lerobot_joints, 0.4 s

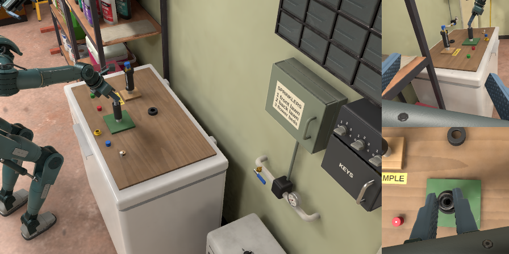R joints 53 120 -70 121 -91 38 17, 336 -533 153, 53 -9 -84, -15 -99 1, 20. L joints 25 38 7 98 -57 89 -78, 438 229 277, 7 -99 -7, -91 -4 -41, 110. Torso joints 341. Base. Camera -461 -1615 1142, 57 48 -66, 65 -76 1
{"right_j1.pos": 53.2, "right_j2.pos": 120.4, "right_j3.pos": -70.5, "right_j4.pos": 121.1, "right_j5.pos": -91.4, "right_j6.pos": 38.1, "right_j7.pos": 17.2, "right_grip.pos": 18, "left_j1.pos": 25.2, "left_j2.pos": 38.1, "left_j3.pos": 7.0, "left_j4.pos": 98.4, "left_j5.pos": -57.1, "left_j6.pos": 89.2, "left_j7.pos": -77.9, "left_grip.pos": 100, "t1.pos": 340.5, "forward.pos": 0.0, "left.pos": 0.0, "turn_left.pos": 0.0}

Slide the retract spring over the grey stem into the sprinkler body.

{"right_j1.pos": 52.2, "right_j2.pos": 119.3, "right_j3.pos": -73.0, "right_j4.pos": 120.9, "right_j5.pos": -94.6, "right_j6.pos": 35.2, "right_j7.pos": 19.1, "right_grip.pos": 17, "left_j1.pos": 25.2, "left_j2.pos": 38.1, "left_j3.pos": 7.0, "left_j4.pos": 98.4, "left_j5.pos": -57.1, "left_j6.pos": 89.3, "left_j7.pos": -77.9, "left_grip.pos": 100, "t1.pos": 340.6, "forward.pos": 0.0, "left.pos": 0.0, "turn_left.pos": 0.0}
